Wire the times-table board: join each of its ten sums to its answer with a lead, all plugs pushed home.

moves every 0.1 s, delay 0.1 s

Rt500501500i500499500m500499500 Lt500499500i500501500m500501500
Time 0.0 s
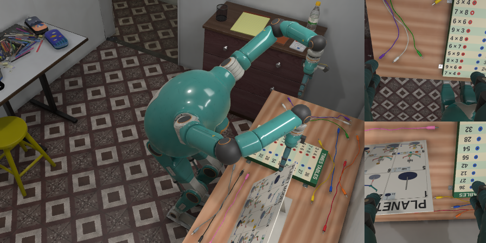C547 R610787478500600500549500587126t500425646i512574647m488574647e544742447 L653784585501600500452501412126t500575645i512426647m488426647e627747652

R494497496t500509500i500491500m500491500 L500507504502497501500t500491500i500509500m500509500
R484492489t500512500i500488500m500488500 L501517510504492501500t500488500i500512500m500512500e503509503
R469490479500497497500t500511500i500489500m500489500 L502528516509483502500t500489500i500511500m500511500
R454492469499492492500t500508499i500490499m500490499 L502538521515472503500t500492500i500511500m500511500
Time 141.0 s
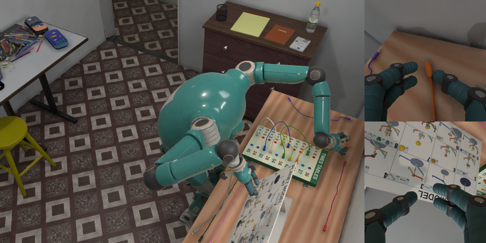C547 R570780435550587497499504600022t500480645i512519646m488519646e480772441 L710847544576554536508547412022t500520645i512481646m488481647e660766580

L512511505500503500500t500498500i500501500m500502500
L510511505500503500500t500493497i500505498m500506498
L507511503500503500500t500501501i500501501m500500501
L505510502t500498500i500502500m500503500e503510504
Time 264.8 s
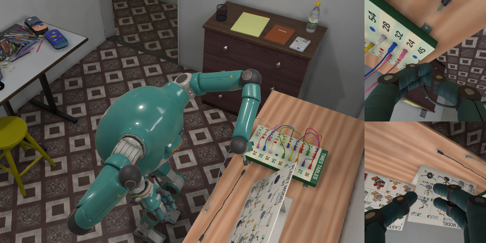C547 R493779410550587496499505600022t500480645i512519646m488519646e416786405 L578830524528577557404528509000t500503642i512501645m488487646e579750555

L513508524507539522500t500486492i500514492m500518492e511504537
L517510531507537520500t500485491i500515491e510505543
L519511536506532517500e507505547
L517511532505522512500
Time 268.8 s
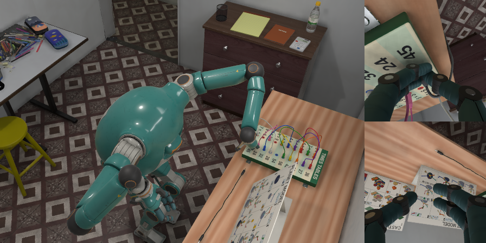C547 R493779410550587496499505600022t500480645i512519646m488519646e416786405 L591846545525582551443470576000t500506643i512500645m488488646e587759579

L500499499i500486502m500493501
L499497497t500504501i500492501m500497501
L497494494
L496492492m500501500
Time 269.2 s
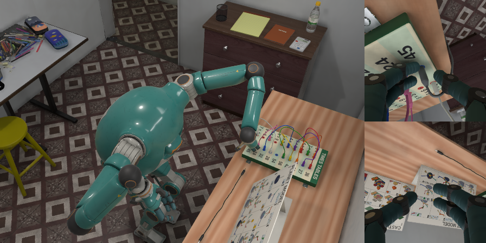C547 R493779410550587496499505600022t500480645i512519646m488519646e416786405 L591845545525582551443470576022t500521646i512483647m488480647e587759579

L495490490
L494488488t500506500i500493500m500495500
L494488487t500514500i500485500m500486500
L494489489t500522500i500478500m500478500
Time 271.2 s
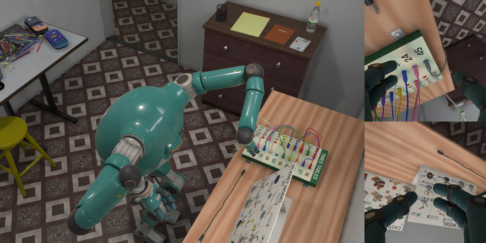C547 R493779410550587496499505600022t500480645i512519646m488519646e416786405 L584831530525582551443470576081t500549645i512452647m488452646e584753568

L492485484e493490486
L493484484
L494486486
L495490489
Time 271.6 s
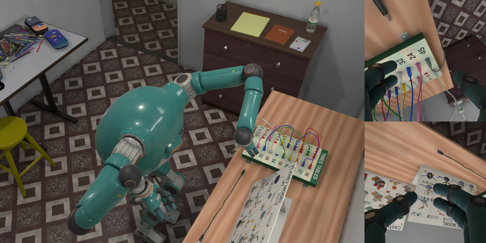C547 R493779410550587496499505600022t500480645i512519646m488519646e416786405 L581824523525582551443470576081t500549645i512452647m488452646e581750562

L496492492e494493492
L497494495e494492494
Le497496497
hold
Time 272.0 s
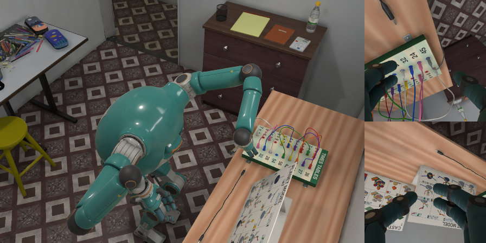C547 R493779410550587496499505600022t500480645i512519646m488519646e416786405 L579820520525582551443470576081t500549645i512452647m488452646e579747559

hold
hold
L491507496t500496500i500502499m500503500
L480515492t500487500i500510499m500511500
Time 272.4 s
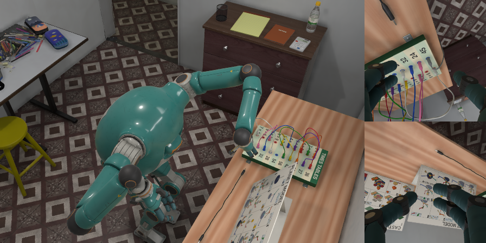C547 R493779410550587496499505600022t500480645i512519646m488519646e416786405 L578821519525582551443470576080t500549645i512452647m488452646e579747559

L465521487500503500500t500487500i500511500m500512500
L454524483498507500500t500490500i500512500m500512500
L450529482497510501500t500489500i500512500m500512500e487510464
L455531484497512501500t500489500i500512500m500512500e485511464
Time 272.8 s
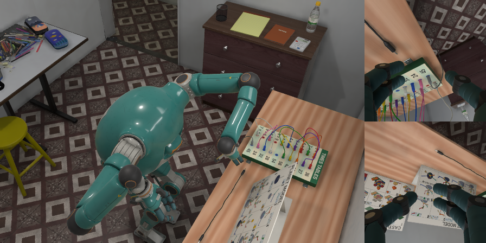C547 R493779410550587496499505600022t500480645i512519646m488519646e416786405 L561830513529583548449471581055t500536645i512464647m488464646e576750548

L470527489497510501500t500488500i500512500m500512500
L485520495498506501500t500489500i500512500m500511500
L495511499499503500500t500494499i500504499m500504499
Lt500498500i500502500m500502500
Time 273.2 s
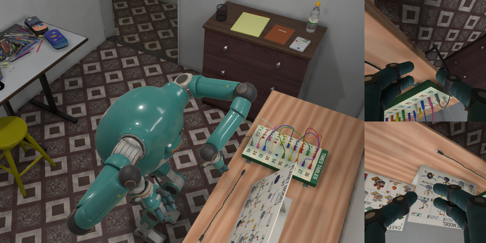C547 R493779410550587496499505600022t500480645i512519646m488519646e416786405 L550841509534584542460473587028t500522645i512478647m488478647e572755537

L500500500t500495499i500504499m500504499
Lt500488496i500510498m500510498
Lt500499500i500501500m500501500
Li500499501m500499501 B499502500
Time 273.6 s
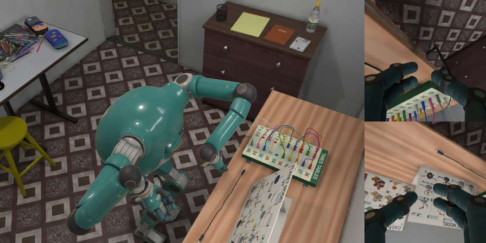C547 R493779410550587496499505600022t500480645i512519646m488519646e416786405 L550841509534585541460474588014t500515643i512483645m488484645e572756536

B497507500
Lt500503501i500499501m500499501 B495514500
B493520500
B491525500
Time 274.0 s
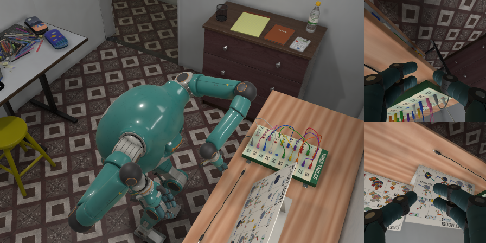C547 R494780414550587497499504600022t500480645i512519646m488519646e417786408 L551841513534584541460473588022t500520645i512481647m488481647e572756540

B489529500
B488531500
B487533500
B487534500
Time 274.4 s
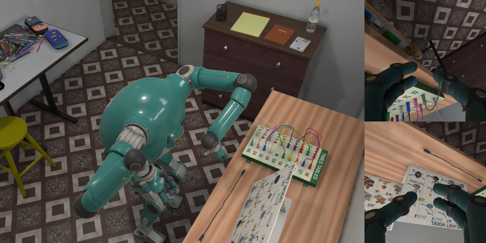C547 R496779428550587496499505600022t500480645i512519646m488519646e419786421 L553841527534585541460473588022t500520645i512481647m488481647e574756553

B487534500
B488532500
B489529500
B491525500
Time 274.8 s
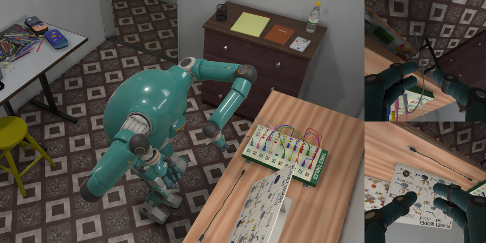C547 R498779444550587496499505600022t500480645i512519646m488519646e421786437 L555841543534585541460474588022t500520645i512481647m488481647e576756568

B493520500
B495514500
B497508500
hold
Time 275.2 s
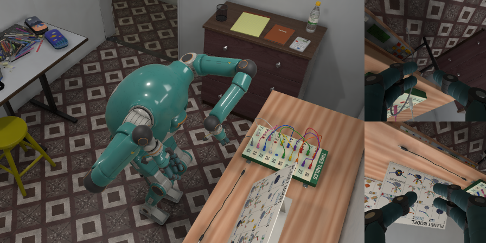C547 R500779452550587496499505600022t500480645i512519646m488519646e422786447 L556841552534585541460474588022t500520645i512481647m488481647e578756578

hold
L497511498500503500500
L494525498499507500500
L493541498498511499500
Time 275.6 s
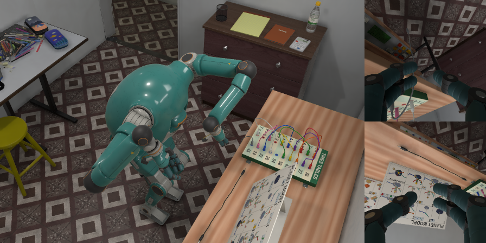C547 R500779452550587496499505600022t500480645i512519646m488519646e422786447 L556845551535585540463474589022t500520645i512481647m488481647e578757578

L493554498498515499500
L494560498498516499500e491536478
L497560497498515498500
L502559496498514498500
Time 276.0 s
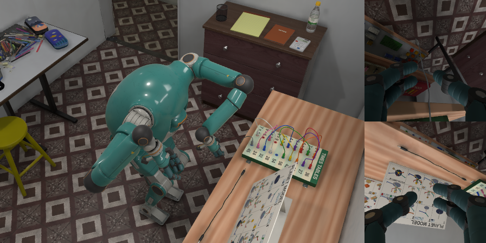C547 R500779452550587496499505600022t500480645i512519646m488519646e422786447 L553868550545585529482476596022t500520645i512481647m488481647e575770569

L508558494498512498500
L516556490499509499500
L520551488499506499500
L518537490
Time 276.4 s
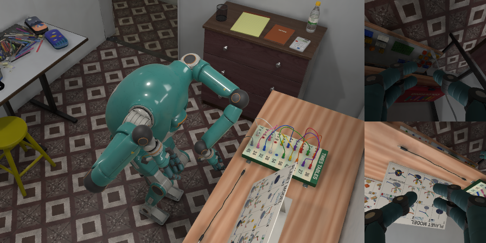C547 R500779452550587496499505600022t500480645i512519646m488519646e422786447 L558894546551584520497478597022t500520645i512481647m488481647e572789564

L512522494
L506509497
hold
L500500500
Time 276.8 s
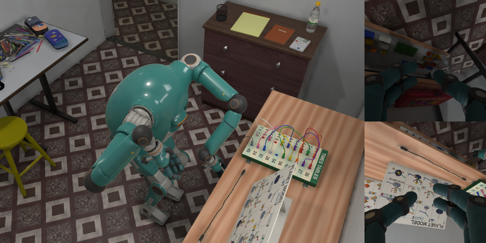C547 R500779452550587496499505600022t500480645i512519646m488519646e422786447 L563902543551584519499479598022t500520645i512481647m488481647e571797564

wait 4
L500500501
hold
hold
hold
L504506507500500499500
L508514516499500498500
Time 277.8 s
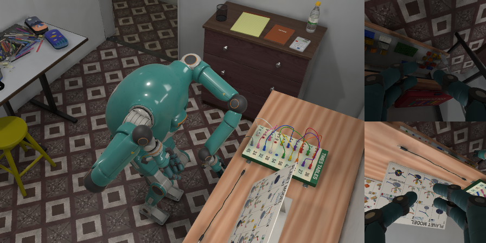C547 R500779452550587496499505600022t500480645i512519646m488519646e422786447 L563902544551584519499479598022t500520645i512481647m488481647e571797564

L513523526498500496500
L516528532498500495500e508523515
L512523527499501496500e510524519
L508514517499500498500e510519518
